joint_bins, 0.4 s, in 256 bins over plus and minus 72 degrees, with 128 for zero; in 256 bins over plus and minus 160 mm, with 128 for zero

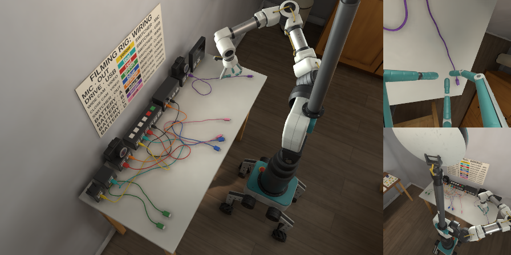R joints 128 51 -125 106 -84 95 -22, 475 -313 76, -12 -35 -93, -32 -87 38, 23, tips 0 -29 167, 11 6 199, -11 6 200. Torso joints 241. Base. Camera 146 858 1367, 25 -47 -85, -88 -47 0

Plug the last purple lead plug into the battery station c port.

129 145 124 129 134 131 165 34 128 128 128 128 128 128 128 128 128 128 128 128 128
